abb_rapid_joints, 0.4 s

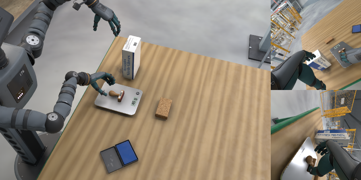R joints 79 -11 -99 93 -153 60 -162, 389 241 66, 67 0 -74, 0 100 0, 56, tips 15 12 125, 21 83 126, 4 84 125, -12 82 122, -27 84 109. L joints 66 106 -30 108 104 -85 10, 328 409 293, 0 -2 -100, -100 0 0, 96, tips 15 8 124, 21 -104 125, 4 -105 125, -12 -104 122, -28 -102 103. Torso joints 666. Camera 745 -493 1101, -17 59 -79, 95 30 2
T_ROB_R: MoveAbsJ [79.0,-10.8,-99.1,93.1,-152.6,60.1,-161.5], vmax, fine, tool0;
T_ROB_R: g_MoveTo 56.4;
T_ROB_R: Set_thumb [15.1,11.9,124.5];
T_ROB_R: Set_index [20.9,83.1,125.6];
T_ROB_R: Set_middle [4.1,83.7,125.4];
T_ROB_R: Set_ring [-12.4,81.8,121.7];
T_ROB_R: Set_little [-27.0,83.6,108.9];
T_ROB_L: MoveAbsJ [65.9,105.7,-30.1,107.9,103.8,-85.4,10.1], vmax, fine, tool0;
T_ROB_L: g_MoveTo 96.0;
T_ROB_L: Set_thumb [15.2,8.3,124.0];
T_ROB_L: Set_index [21.1,-103.8,124.9];
T_ROB_L: Set_middle [4.0,-104.5,125.3];
T_ROB_L: Set_ring [-12.5,-103.9,121.6];
T_ROB_L: Set_little [-28.1,-102.3,103.3];
Set_torso [666.1];

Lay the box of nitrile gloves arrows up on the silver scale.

T_ROB_R: MoveAbsJ [74.4,-10.3,-100.1,88.4,-156.2,55.9,-163.6], vmax, fine, tool0;
T_ROB_R: g_MoveTo 38.9;
T_ROB_R: Set_thumb [15.2,21.6,124.5];
T_ROB_R: Set_index [20.9,72.8,125.7];
T_ROB_R: Set_middle [4.1,72.8,125.5];
T_ROB_R: Set_ring [-12.3,72.1,121.7];
T_ROB_R: Set_little [-27.8,74.2,108.9];
T_ROB_L: MoveAbsJ [62.2,84.8,-22.7,90.9,88.9,-91.9,5.6], vmax, fine, tool0;
T_ROB_L: Set_thumb [15.0,9.6,124.2];
T_ROB_L: Set_index [21.1,-103.7,125.2];
T_ROB_L: Set_middle [4.0,-103.6,125.3];
T_ROB_L: Set_ring [-12.6,-103.9,121.5];
T_ROB_L: Set_little [-28.1,-102.4,103.2];
